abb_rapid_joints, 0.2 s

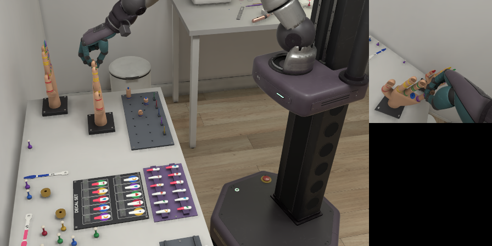R joints 45 36 29 91 -54 19 36, 624 -249 973, 7 -13 -99, 94 -33 11, 0, tips 18 41 123, 23 49 123, 7 61 126, -10 43 56, -22 41 51. Torso joints 653. Base. Camera 922 966 1629, -37 -72 -58, -90 44 1
MoveAbsJ [45.4,36.0,29.3,90.9,-53.7,18.9,35.6], vmax, fine, tool0;
g_MoveTo 0.0;
Set_thumb [17.6,40.9,123.2];
Set_index [23.3,49.2,123.5];
Set_middle [6.5,60.8,125.8];
Set_ring [-10.0,42.6,56.0];
Set_little [-22.1,41.5,50.9];
Set_torso [653.1];
Set_base [0.0,0.0,0.0];

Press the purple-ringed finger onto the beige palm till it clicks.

MoveAbsJ [45.5,36.0,29.3,91.0,-53.6,18.9,35.6], vmax, fine, tool0;
Set_thumb [16.4,53.1,118.4];
Set_index [22.3,46.4,122.3];
Set_middle [6.0,49.3,120.9];
Set_ring [-10.2,41.9,56.4];
Set_little [-21.8,41.5,50.8];
